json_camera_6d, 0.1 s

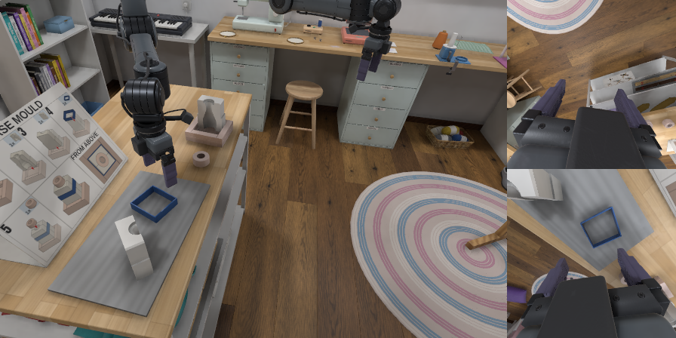R -238 4 781, -5 75 66, -69 -51 52, 94. L 404 -343 1088, -5 75 66, -63 49 -61, 94. Base. Camera 1526, 5 -75 -66
{"right": {"position": [-0.238, 0.004, 0.781], "rotation": [-0.726, 0.428, -0.539, -0.687, -0.505, 0.523], "gripper": 0.094}, "left": {"position": [0.404, -0.343, 1.088], "rotation": [0.777, 0.442, -0.448, -0.628, 0.487, -0.607], "gripper": 0.094}, "base": [0.000, 0.000, 0.000]}

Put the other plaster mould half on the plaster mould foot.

{"right": {"position": [-0.251, 0.044, 0.732], "rotation": [-0.774, 0.387, -0.501, -0.631, -0.535, 0.561], "gripper": 0.094}, "left": {"position": [0.404, -0.343, 1.088], "rotation": [0.777, 0.443, -0.448, -0.628, 0.487, -0.608], "gripper": 0.094}, "base": [0.000, 0.000, 0.000]}
